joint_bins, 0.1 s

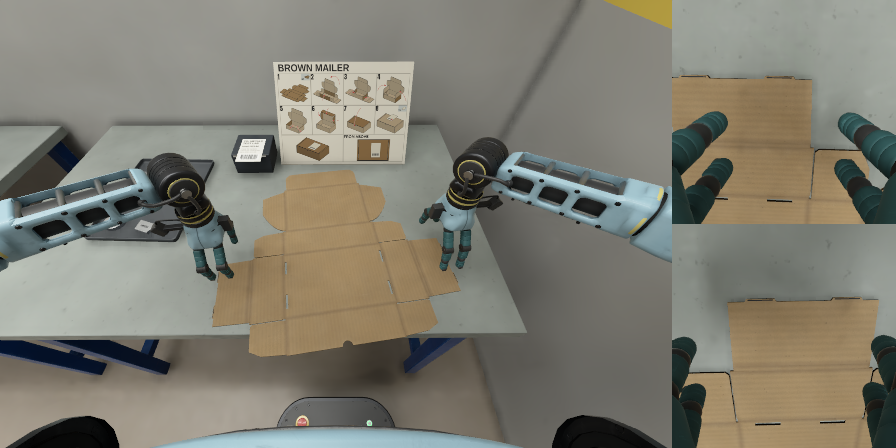R joints 81 54 -93 101 -96 82 39, 473 -244 929, -2 -1 -100, -99 -14 3, 112, tips 19 -66 131, 19 66 131, -19 66 131, -19 -66 131. L joints 79 62 -92 111 -97 83 58, 430 252 928, -4 0 -100, 99 14 -4, 73, tips 19 44 131, 19 -45 131, -19 -45 131, -19 45 131. Torso joints 741. Base. Head 0 52. Camera 129 0 1434, 61 0 -79, 0 -100 0

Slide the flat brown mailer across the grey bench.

126 128 128 128 127 126 128 255 128 128 128 128 128 128 128 128 128 128 128 128 127 128 127 127 127 127 128 140 128 124 127 128 134 127 128 134 127 128 122 127 128 128 128 128 128 128
